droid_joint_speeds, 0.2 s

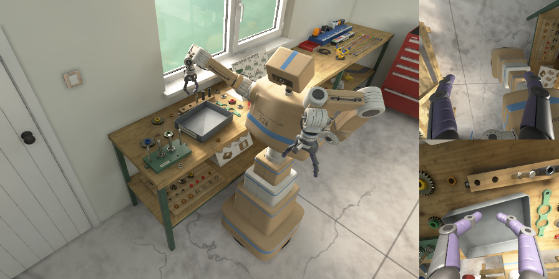R joints 138 36 79 92 68 34 -37, 109 -676 184, 0 0 -100, -98 21 0, 26, tips 0 -22 146, 0 21 146. L joints 165 23 -134 98 -84 61 -129, 329 281 366, 0 0 -100, 0 -100 0, 126, tips 0 75 146, 0 -74 147. Torso joints 451. Base. Camera 1102 569 1151, -51 -55 -66, -73 68 0

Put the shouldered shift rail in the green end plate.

[0.53, 0.64, -0.45, -0.65, 0.04, 0.20, -0.04, 0.79, 0.000, 0.000, 0.000, 0.000, 0.000, 0.000, 0.00, 0.00, 0.00, 0.00, 0.00, 0.00, 0.00, 0.00, 0.000, 0.000, 0.000, 0.000, 0.000, 0.000, 0.000, 0.000, 0.000, 0.00]
